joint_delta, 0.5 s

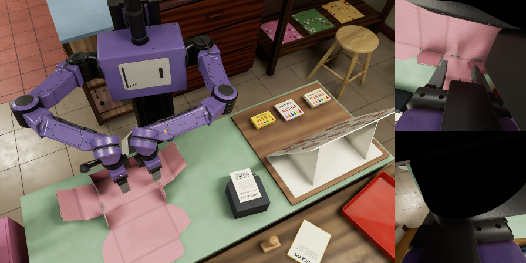R joints 103 37 86 91 -42 -115 -15, 531 -143 75, 0 0 -100, 95 30 0, 80. L joints 92 9 101 75 -46 -126 39, 513 -30 69, -2 0 -100, -95 -30 2, 60. Torso joints 566. Base. Camera 1046 30 1031, -57 11 -82, 20 98 -1

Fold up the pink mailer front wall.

R519610490684504517564476 L496502499505487505498501 B500500500
